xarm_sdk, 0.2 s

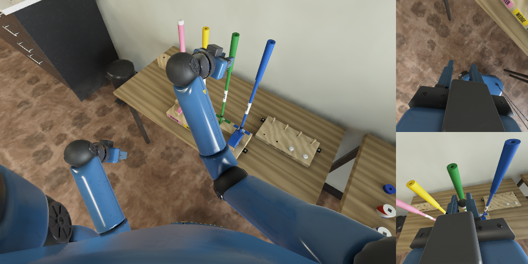R 614 -20 471, 77 -46 -44, -51 -86 0, 21. L 378 350 188, 41 0 -91, 0 -100 0, 40. Base. Camera 98 8 872, 52 6 -85, 11 -99 0
right.set_servo_cartesian([614.1, -20.2, 471.3, 179.8, -64.0, -30.6])
right.set_gripper_position(191)
left.set_servo_cartesian([378.1, 349.7, 188.4, -179.9, -24.1, 0.1])
left.set_gripper_position(363)
base.move(0.0, 0.0, 0.0)

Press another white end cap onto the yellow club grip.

right.set_servo_cartesian([650.7, 13.2, 509.1, 180.0, -63.3, -30.2])
right.set_gripper_position(1)
left.set_servo_cartesian([378.1, 349.6, 188.4, -180.0, -24.1, 0.1])
base.move(0.0, -0.1, 0.0)
